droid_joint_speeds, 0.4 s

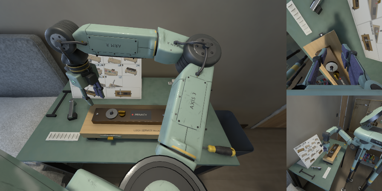R joints 6 111 -74 114 -63 95 29, 448 342 164, -1 0 -100, 99 -11 -1, 43. Torso joints 605. Base. Head 22 48. Camera 229 29 533, 62 25 -74, 37 -93 0

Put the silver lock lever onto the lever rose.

[-0.79, -0.07, -0.38, -0.83, -0.24, 0.00, 0.92, 0.63, -0.001, 0.000, 0.000, 0.000, 0.00, 0.00]
